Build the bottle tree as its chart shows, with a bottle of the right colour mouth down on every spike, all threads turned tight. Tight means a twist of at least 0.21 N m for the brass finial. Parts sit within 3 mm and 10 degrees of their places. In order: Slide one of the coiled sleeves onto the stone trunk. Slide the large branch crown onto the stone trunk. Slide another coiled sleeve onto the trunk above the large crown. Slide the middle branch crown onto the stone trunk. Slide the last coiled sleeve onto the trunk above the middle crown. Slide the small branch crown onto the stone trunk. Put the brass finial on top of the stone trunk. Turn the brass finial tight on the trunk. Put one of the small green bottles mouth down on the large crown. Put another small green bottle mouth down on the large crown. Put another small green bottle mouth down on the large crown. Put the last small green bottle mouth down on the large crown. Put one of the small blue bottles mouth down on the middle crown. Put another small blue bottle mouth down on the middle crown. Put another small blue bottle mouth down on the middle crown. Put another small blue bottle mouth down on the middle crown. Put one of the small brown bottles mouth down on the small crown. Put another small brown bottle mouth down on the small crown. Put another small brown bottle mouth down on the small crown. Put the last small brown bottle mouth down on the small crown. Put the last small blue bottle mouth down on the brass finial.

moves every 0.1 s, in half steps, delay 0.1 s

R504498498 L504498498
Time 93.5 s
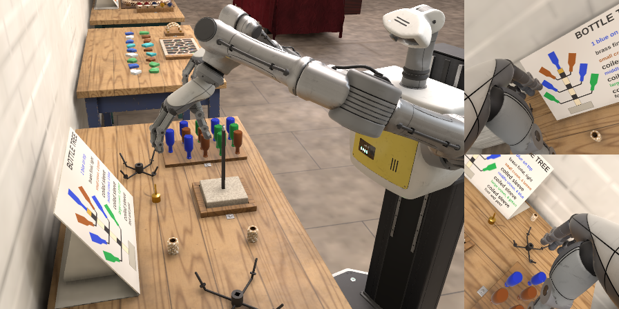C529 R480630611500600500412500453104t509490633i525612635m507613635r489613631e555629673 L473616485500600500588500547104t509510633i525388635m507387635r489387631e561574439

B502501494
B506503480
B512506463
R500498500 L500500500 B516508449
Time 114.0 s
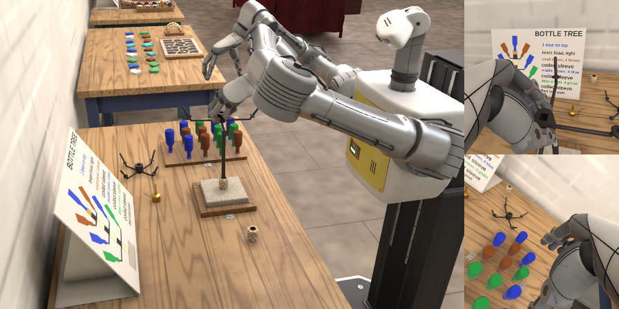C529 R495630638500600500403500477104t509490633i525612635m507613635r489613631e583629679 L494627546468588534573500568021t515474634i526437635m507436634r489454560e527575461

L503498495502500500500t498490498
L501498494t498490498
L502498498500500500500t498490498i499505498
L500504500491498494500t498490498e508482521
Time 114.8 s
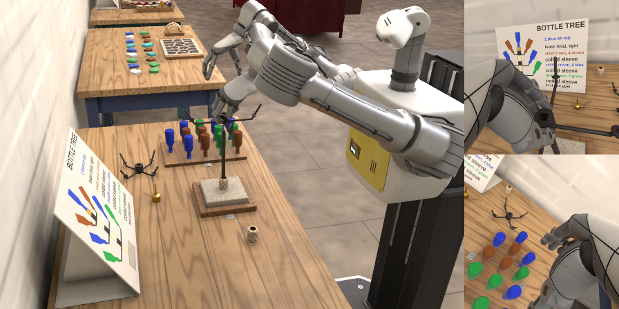C529 R495630638500600500403500477104t509490633i525612635m507613635r489613631e583629679 L495630548473593526571501570021t515473634i526437635m507436635r489454560e529572469

L504532497t498490498
L504540499t497490498
L504550499t497490498
L502568498t497490497i500504499
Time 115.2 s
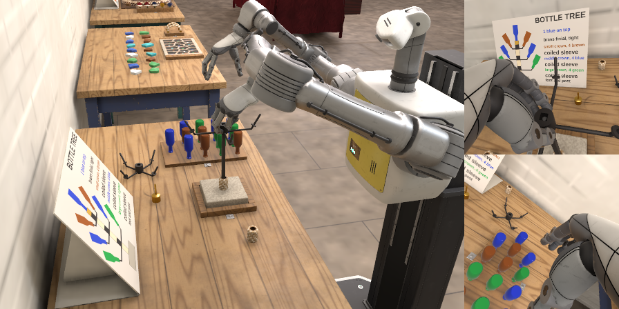C529 R495629638500600500403500477104t509490633i525612635m507613635r489613631e583629679 L495639548473593526571501570021t515474634i526437635m507436634r489454560e527576470

L502582498t497490497
L504590497t497490497
L504590497t497490498
L502588500t497490498
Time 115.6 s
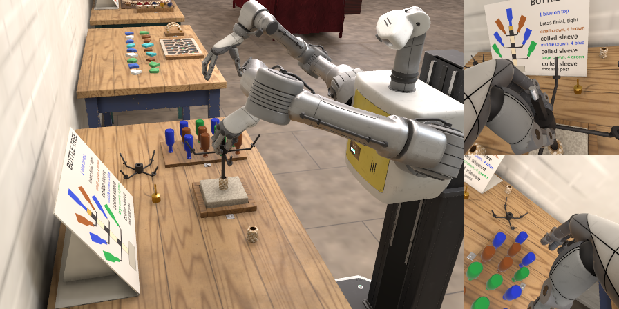C529 R495630638500600500403500477104t509490633i525612635m507613635r489613631e583629679 L495657548474593525571501570021t515474634i526437635m507436634r489454560e523586472

L502582500t497489498i499505499m500506498
L504560497t497488498
L504534497t497488497
L504514497t497488497
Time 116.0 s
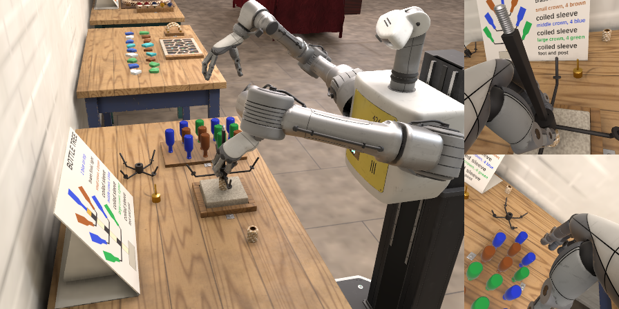C529 R495630638500600500403500477104t509490633i525612635m507613635r489613631e583629679 L495675548473593525571501570021t515474634i526438636m507436635r489454560e521596475

Lt497488497
L502500498t497488497
Lt497489497
Lt497488497
Rr500498500 Lt497488497
Rr499479500 Lt497488497
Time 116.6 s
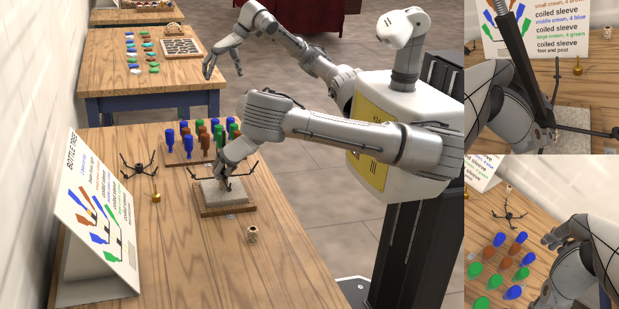C529 R495630638500600500403500477104t509490633i525612635m507613635r489613631e583629679 L495677548473593526571501570020t515473634i527438636m507436634r489454560e521597475

Ri501500500r499445485 Lt497488497
Rr500438458 Lt497488497
Rr501458444 Lt497488497
Rr502486458 Lt497488497
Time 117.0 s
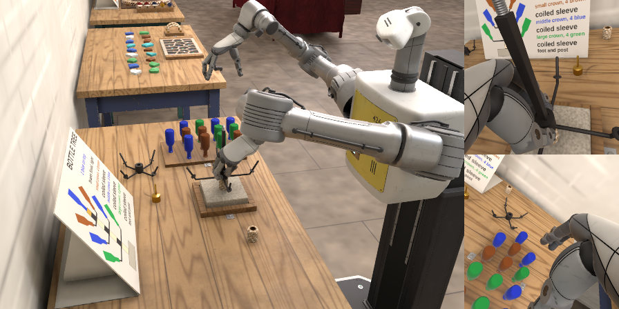C529 R495630638500600500403500477104t509490633i526612635m507613635r488549602e583629679 L495677548473593526571501570020t515473634i527438636m507436634r489454560e521597475

Rr501498482 Lt497488497
Rr501500495 Lt497488497
R497500494t501504501i500498501m500498500r500500498 Lt497488497
R467512477496502501500t501507501i500494501m500495500 L502500500500496498500t497488498
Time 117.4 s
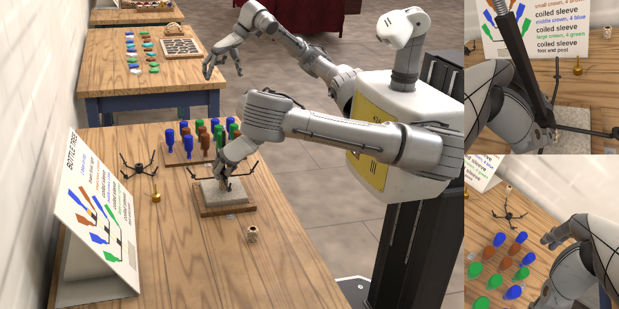C529 R495630638500600500403500477104t509490633i526612635m507613635r489543572e583629679 L495677548473593526571501570020t515473634i527438636m507436634r489454560e521597475

R442524462492504499500t501509500i500491500m500492500 L502500500500494498500t497488498
R458518471494504499500t502510500i500492499m500490500e469492496 L502500498500496500500t497489498
R488504488t502510500m500489500e475528494 Lt497488497
R502498498t502510500i500495499m500489500e474550492 Lt497488497
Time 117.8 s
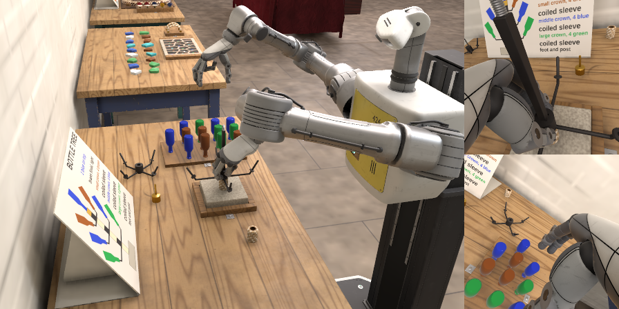C529 R486634632502600496402501479083t511502634i526601636m506602635r489543571e577625678 L495677548473593525569501572020t515474634i526438636m507437634r489454560e521598476

Rt502510500i500493500m500489500e470548489 Lt497488497
R499500496t502511500i500490500m500490500e472544489 Lt497490498i499504499m499505499
R474510480498502500500t502510500i500490500m500490500e463520488 Lt499496499i499502499m500502499
R442524460492504499500t500503500i500489500m500495500e451502487 Lt500501500i500499500m501500500
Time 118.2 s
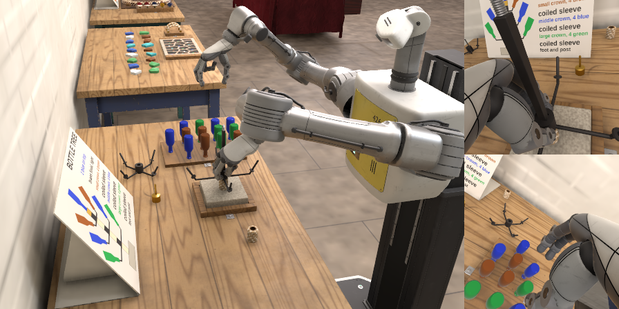C529 R485634631501600495402500479059t513515634i526591635m506589635r489543571e571635676 L495677548473593525569501572020t515474634i527438636m507436635r489454560e521597476

R424532449490506500500t500502500i500495500m500495500e449494487 L502498498m500499500
R419534448490506500500t500498500i500499500m501500500e444492484 Li500499500m500499500
R422534449490506502500t500508499i500497500m500495499r500500499 L506488497t500501500i500499500m500498500
R422532449488506502500t500499500i500499500m500499500r500500501 L509476494t500502500i500498500m500497500
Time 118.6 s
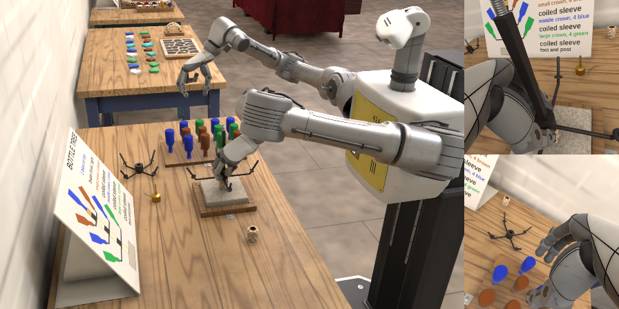C529 R468641620503599488401501483050t513517634i526585635m507584635r489543571e560633673 L495677548473593525569501572024t514475634i527436636m507435635r489454560e521597476

R423532447488506502500t500501500i500499500m500499500r500500501 L516450487t499505500i500493500m500493500r500501502
R423534447489508504500i500499500 L522426478t499507500i500486499m500488500r500501506
R421534447489508504500i500499500 L525420457i499485499m500488500r500501506
R421534447488506502500 L523426437498502498500t500502500i499491500r500501506e512456433
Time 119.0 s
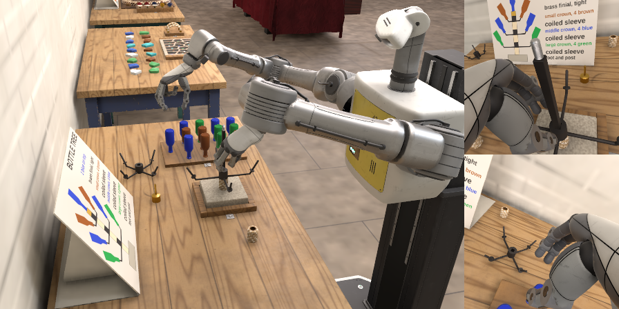C529 R451649609502598480401500488047t513519634i526583635m507582635r489543572e546635666 L498665544473593525569501572040t513481634i527425635m507425635r489455564e522590473

R419534448488506502500 L518434419497502496500t500499500r500501505
R419534448488508502500 L514442412497502494500t500498500r500501504
R422534449490508502500 L513450406495504495500t500497500
R422536449490506502500 L515452404
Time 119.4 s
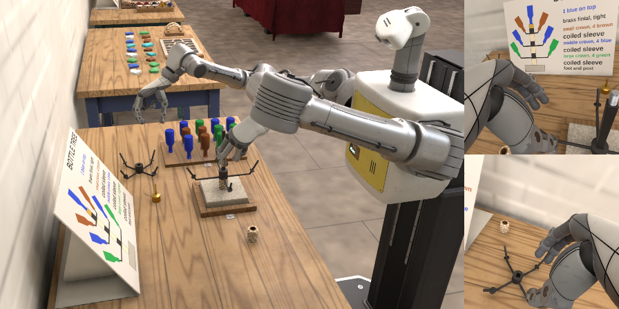C529 R433657597502596472400500492046t513519634i526582635m507582635r489543572e531643654 L502651527475594524571501571045t513481634i526420636m507420635r489456571e526581455

R422536449490506502500 L515454402497502496500
R422536449490508502500 L513458402495502497500t500499500
R421536447489508504500 L512460400495502497500
R422534449489508504500 L514460400497502496500
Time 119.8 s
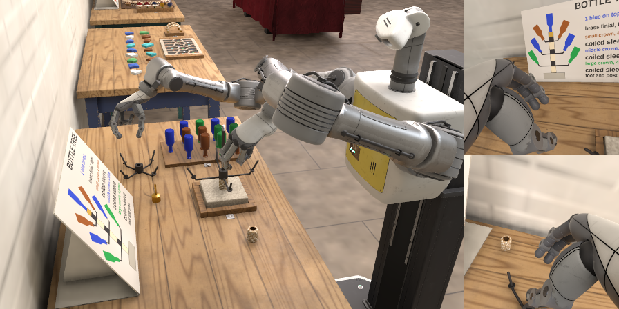C529 R415665585502593464400500496046t513519634i526582635m507582635r489543572e518649639 L505642506477595522572501569043t514479634i526420636m507420635r489456571e535574432

R422534449490508502500 L514462400497502496500
R422536449490508502500 L513464402495504497500
R422536451490508502500 L513464402495502497500
R424536453490508502500 L514464400497502496500
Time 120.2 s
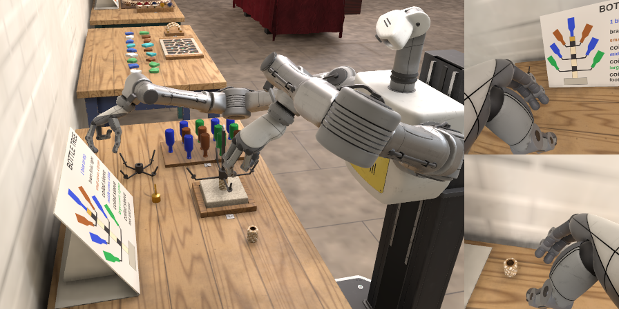C529 R397673573500590456400501501046t513519634i526582635m507582635r489543572e507650621 L507634484480596520574501567043t514479634i526420636m507420635r489456571e551572410

R452522468 L514466400497502496500
R483508487 L514468398495502497500e597508429
R500500502 L515468402495502497500e598510437
L513468402497502496500e598516446
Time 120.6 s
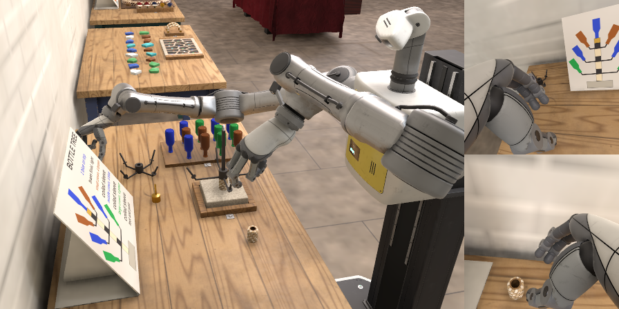C529 R388677567499589453400501503046t513519634i526582635m507582635r489543572e500647607 L510627461483597518575501566043t514479634i526420636m507420635r489456571e572573392

L512470400497502496500e595518454
L512470398497502496500e591518463
L512470400497502496500e586518470
L515470402496502499500
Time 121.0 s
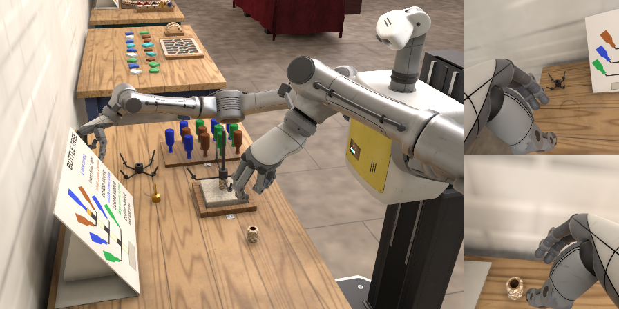C529 R388677567498589454400500503046t513519634i526582635m507582635r489543572e501647607 L513620439486598517576500564043t514479634i526420636m507420635r489456571e595576382

L515470402496502499500
L512470400495502497500
L512468400497504496500
L513468406498502498500
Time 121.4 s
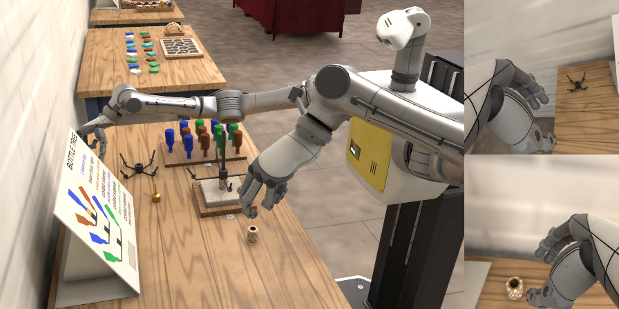C529 R388677567498589454400500504046t513519634i526582635m507582635r489543572e501647607 L516614417489598515578500563043t514479634i526420636m507420635r489456571e612580378

L511478437
L506490477498500500500
hold
hold
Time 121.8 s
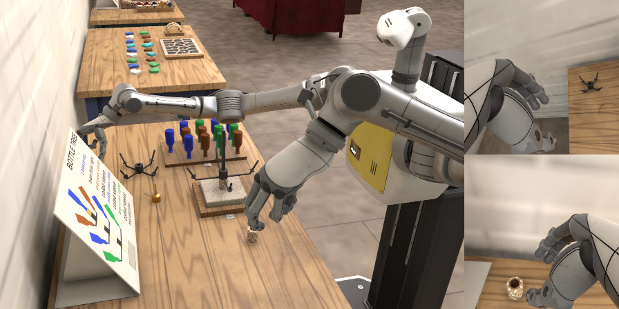C529 R388677567498589454400500504046t513519634i526582635m507582635r489543572e501647607 L517610405489598514579499562043t514479634i526420636m507420635r489456571e620582378

L501498504
hold
R504496501
R505496503 L501498504
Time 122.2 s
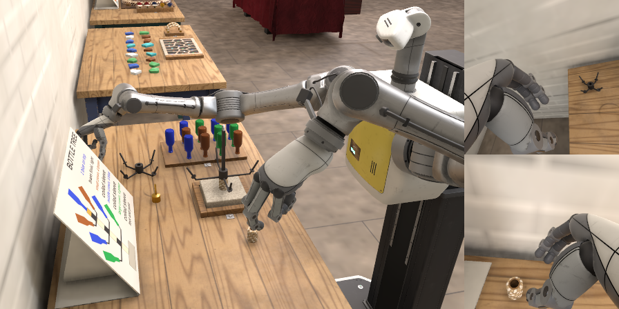C529 R388677567498589454400500504046t513519634i526582635m507582635r489543572e501647607 L517610405489598514578500562043t514479634i526420636m507420635r489456571e620582378

hold
R502496502
hold
hold
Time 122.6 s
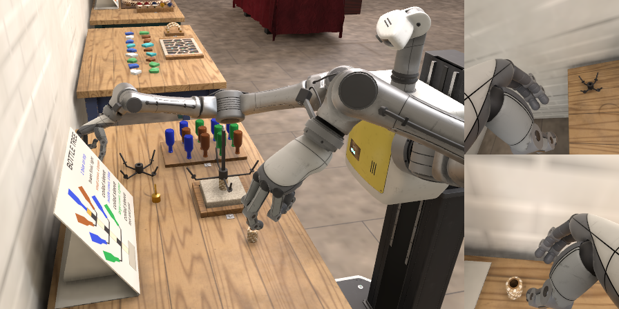C529 R388677568498589454400500504046t513519634i526582635m507582635r489543572e501647608 L517610406489598514578500562043t514479634i526420636m507420635r489456571e619582378

R503530485
R504564469498500500500t500501500i500499500m500499500
R501576461t501504500i500495500m500495500
R499568464
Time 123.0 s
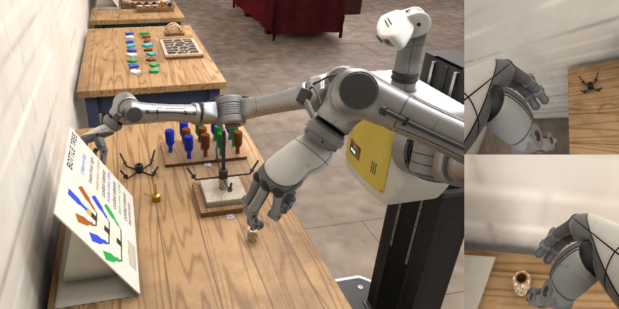C529 R389686563499588453400500503045t514520634i526582635m507581635r489543572e501651605 L517610406489598514578500562043t514479634i526420636m507420635r489456571e619582378

R503548473t501504500i500495500m500495500
R503528485t501503500i500495500m500495500
R503512495t500503500i500495500m500495500
Rt500503500i500495500m500495500
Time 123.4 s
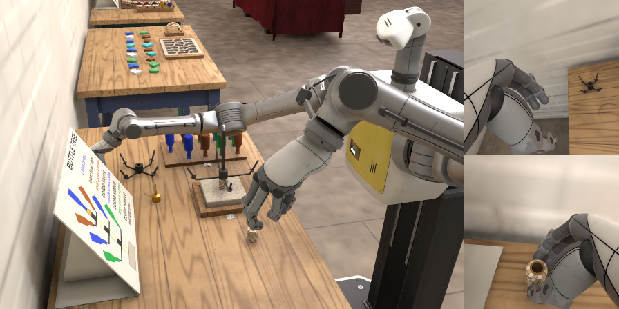C529 R388695558498588453400500504034t514525634i526575635m507574635r489543572e502655600 L517610406489598514578500562043t514479634i526420636m507420635r489456571e619582378

Rt501503500i500495500m500495500
Rt501504500i500495500m500495500
Ri500495500m500495500
Rt500499500i500495500m500499500
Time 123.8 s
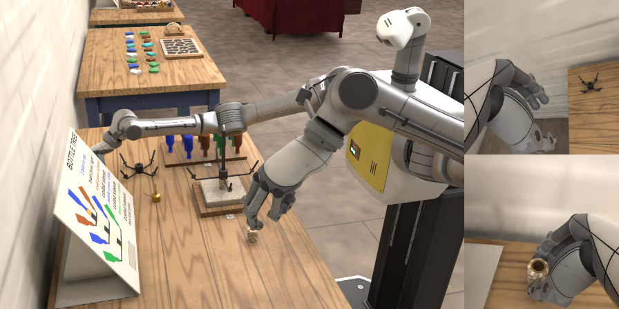C529 R388696558498588453400500504025t515527634i526569636m507569635r489543572e502655599 L517610406489598514578500562043t514479634i526420636m507420635r489456571e619582378

Rt500504499i500499499m500499499r500500499
Rt501509498i499498498m500497498r500500497
Rt501512498i499498499
Rt501510498i499496499m500496498r500500497
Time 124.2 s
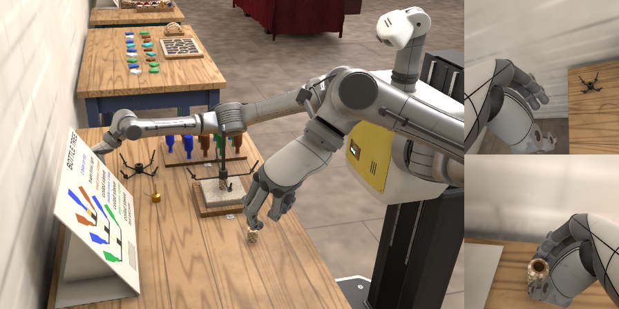C529 R388696558498588453400500504024t515528634i526568635m507568635r489543570e502655599 L517610406489598514578500562043t514479634i526420636m507420635r489456571e619582378

Rt501509498m500495498r500500497
Rt500508498i499494498r500500497
R504492501t500509498r500500497
R513462504500494500500t500509498i499495499r500501497
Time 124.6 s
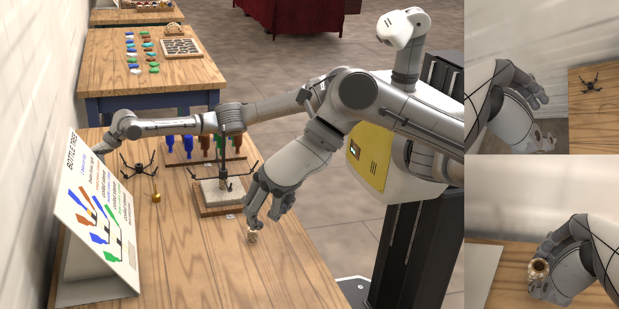C529 R388696558498588453400500504023t515529634i525568635m507568635r489544566e502655599 L517610406489598514578500562043t514479634i526420636m507420635r489456571e619582378

R528430507500488500500t500510498r500501497
R551422513500480500500t501511498r500501497
R570428518500474500500t500511498r500501497
R581434520500470498500t500510498e523490573
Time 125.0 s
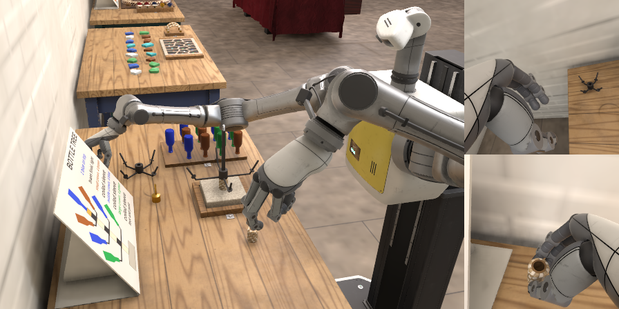C529 R394684559502588453400500495023t515529634i525568635m507568635r489545563e504655608 L517610406489598514579500562043t514479634i526420636m507420635r489456571e619582378

R582436518498468498500t500510497m499494498r500501499e523484569 L500498502
R582436514498468498500t500510497r500501499
R584436513500468498500t500510497
R585436511500468498500t500510498
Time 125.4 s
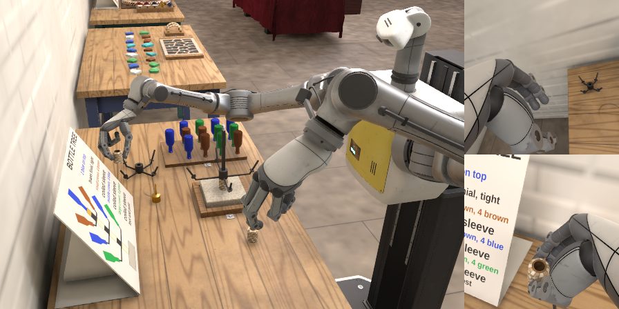C529 R414669563513589455404499471023t515529634i525568635m506568635r489546560e510653624 L517610406489598514578500562043t514479634i526420636m507420635r489456571e619582378

R585436509499468496500t500510498
R585436507499468496500t500510498
R582436505498468498500t500511498m500495499
R584436503498468498500t500511498
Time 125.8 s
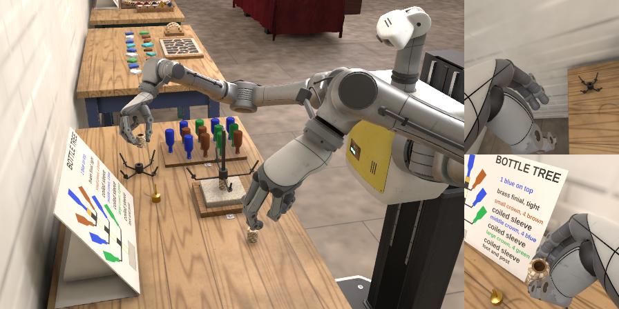C529 R433656565523589460413499450023t515529634i525568635m506568635r489546560e514649634 L517610406489598514578500562043t514479634i526420636m507420635r489456571e619582378

R586436501500468498500t500510497
R585436497500468498500t500510498m500495498
R586436492500468498500t500510498
R586438490500468498500t500510498
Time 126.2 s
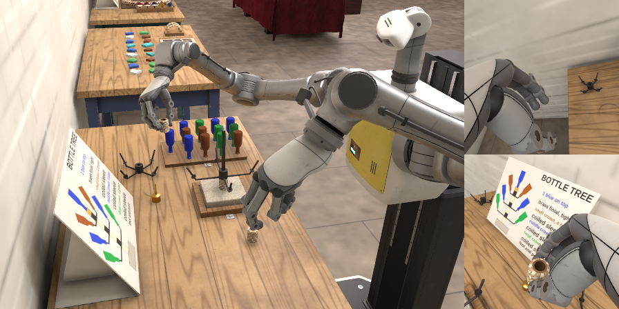C529 R452643564531589466427499432023t515529634i525568635m507568635r489546560e517644640 L517610406489598514578500562043t514479634i526420636m507420635r489456571e619582378

R587440486500468498500t500510498
R588444480500468498500t499510498
R589450474499468496500t499510498
R590458467499468496500t499511497
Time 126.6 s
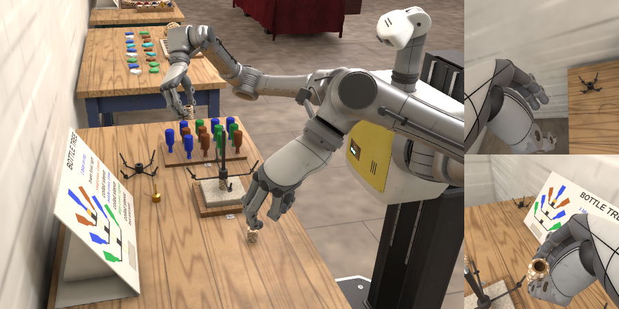C529 R471631561538589474445500417023t515529634i525568635m507568635r489546560e517639643 L517610406489598514578500562043t514479634i526420636m507420635r489456571e619582378

R592466459500468498500t499511497
R590482449500468498500t499510497
R582496446500470498500t499510498
R551500466498482498500t499510498
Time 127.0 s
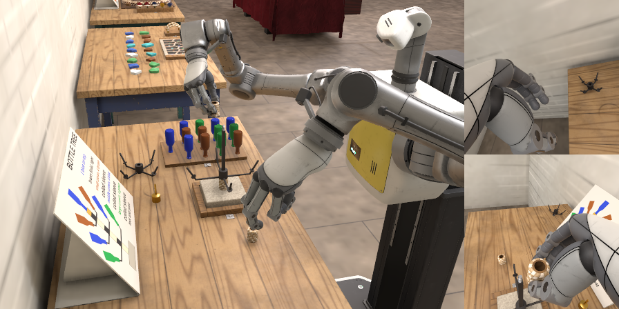C529 R490626552543589485466500406023t515529634i525568635m507568635r489546560e515637640 L517610406489598514578500562043t514479634i526420636m507420635r489456571e619582378

R518498489498494498500t499510498
Rt499510498
R502498502t499510497
R504502501t499510497
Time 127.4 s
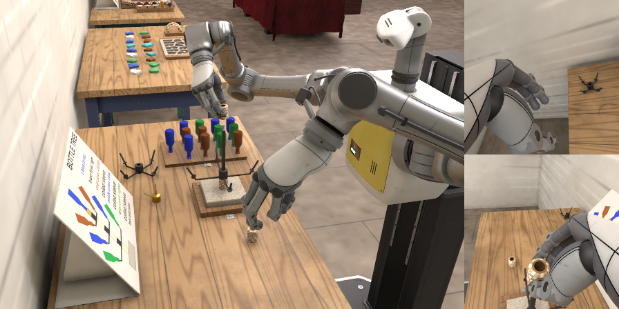C529 R495626549545588486471500404023t515529634i525568635m507568635r489546560e513638638 L517610406489598514578500562043t514479634i526420636m507420635r489456571e619582378

R504518499501500508500t499510497
R506534499503500514500t499510498
R506540501t499510498
R504540501t498510498i500495499
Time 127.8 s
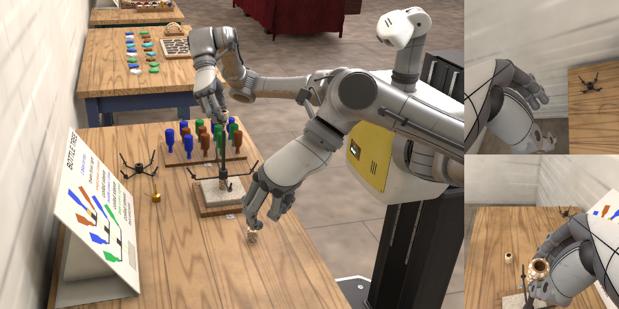C529 R495631549540591487471499404023t515529634i525568635m507568635r489546560e514640639 L517610406489598514578500562043t514479634i526420636m507420635r489456571e619582378

R502550502500500502500t498510498
R500564502t498510498
R502582500t498511498
R502596500t498511497e531564502
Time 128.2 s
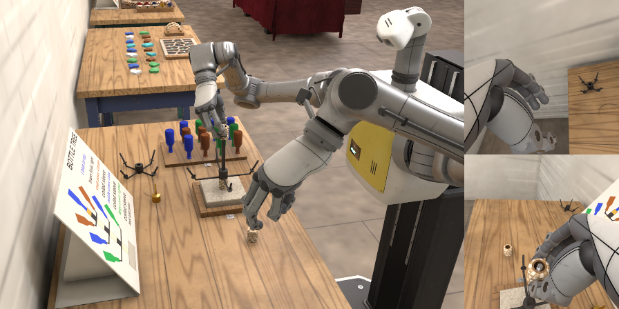C529 R495644549539591487471499404022t515529634i526567635m507568635r489546560e518647641 L517610406489598514578500562043t514479634i526420636m507420635r489456571e619582378

R502600502t498511497e535566500
R502594502t498511497i499496499
R502572502t498510498
R502542502t498510498
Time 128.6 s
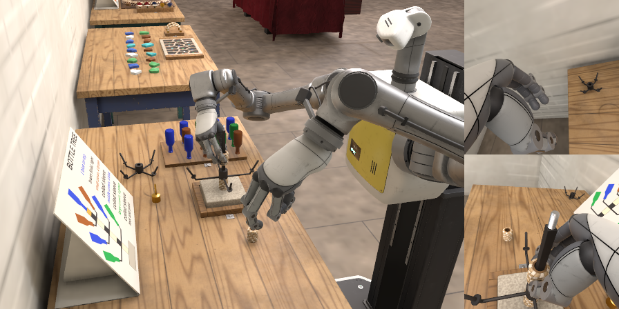C529 R495665549539591487471499404022t515529634i526567636m507568635r489546560e526660642 L517610406489598514578500562043t514479634i526420636m507420635r489456571e619582378

R504518499t498510498
R502504500t498510497
Rt498511497
Rt498511497
Rt498508498i499497499m500496499
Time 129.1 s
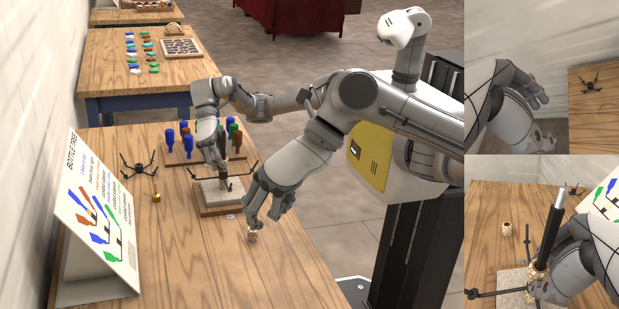C529 R495669549539591487471499404022t515529634i526567636m507568635r489546560e528663642 L517610406489598514578500562043t514479634i526420636m507420635r489456571e619582378

Rt499503500i500499500m500499500
R502498502t500499500i500501500m500501500
hold
R500496502t500499500i500501500m500501500
R498488502i500501500m500501500
R492476503t500499500i500502500m500501500
R479454510500502500500t499496500i500505500m500505500r500499501
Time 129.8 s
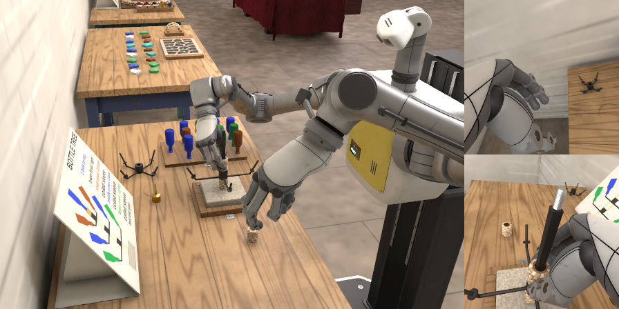C529 R495669549539591487471499404026t515527634i526568636m507569635r489546560e528663642 L517610406489598514578500562043t514479634i526420636m507420635r489456571e619582378

R463438519500506500500t499492500i500511500m500510500r500498505
R443454535500516498500t499494500r500497507
R428484552498528498500t500497500r500498507
R424508561498534498500t500501500r500500506
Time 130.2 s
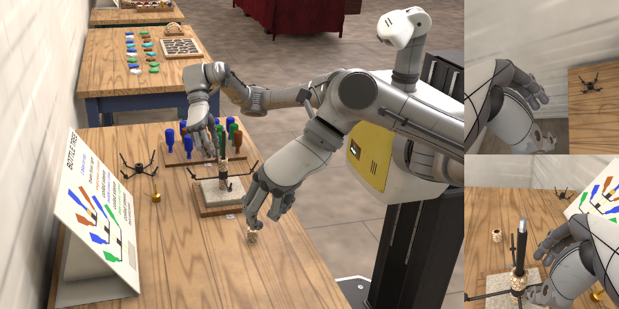C529 R488659552538591486467499406039t514521634i526577636m507577635r489544563e524656642 L517610406489598514578500562043t514479634i526420636m507420635r489456571e619582378

R424518561498534498500
R424522561500534500500
R426526560500534500500r500500501
R426526560500534500500e509510503
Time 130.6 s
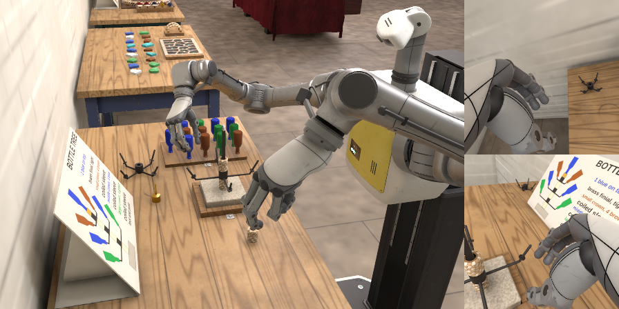C529 R469661565535590474442499418043t514521634i526581636m507580635r489544571e528655647 L517610406489598514578500562043t514479634i526420636m507420635r489456571e619582378

R424526561500534500500
R424526561500534500500
R426524560500534500500
R426524560500534500500
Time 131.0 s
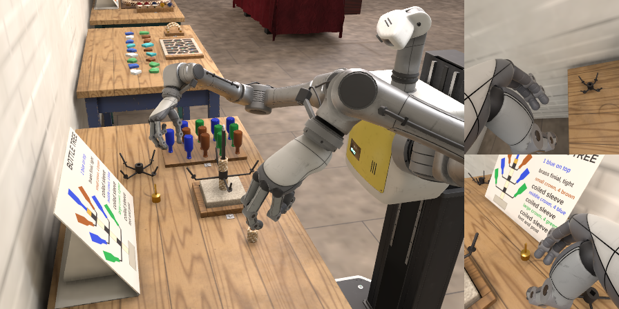C529 R451667578529589465424499435043t514521634i526581636m507580635r489544571e529656647 L517610406489598514578500562043t514479634i526420636m507420635r489456571e619582378

R425524558500534502500
R425524558500534502500
R425522558500534500500
R423520559500536500500
